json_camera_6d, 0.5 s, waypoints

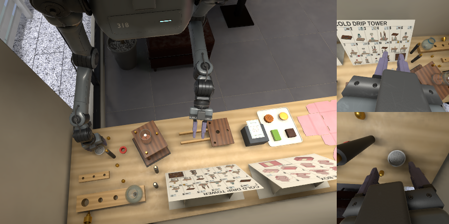R -405 195 1097, 0 42 91, -92 36 -17, 76. L 133 101 844, -7 98 19, -99 -9 9, 26. Base. Camera 1164, 0 -43 -90
{"right": {"position": [-0.405, 0.195, 1.097], "rotation": [0.400, 0.830, -0.389, -0.917, 0.363, -0.168], "gripper": 0.076}, "left": {"position": [0.133, 0.101, 0.844], "rotation": [-0.104, 0.182, -0.978, -0.992, -0.086, 0.090], "gripper": 0.026}, "base": [0.000, 0.000, 0.000]}

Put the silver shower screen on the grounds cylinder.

{"right": {"position": [-0.416, 0.230, 1.155], "rotation": [0.400, 0.830, -0.389, -0.916, 0.362, -0.171], "gripper": 0.076}, "left": {"position": [0.133, 0.101, 0.845], "rotation": [-0.104, 0.182, -0.978, -0.992, -0.087, 0.089], "gripper": 0.026}, "base": [0.000, 0.000, 0.000]}
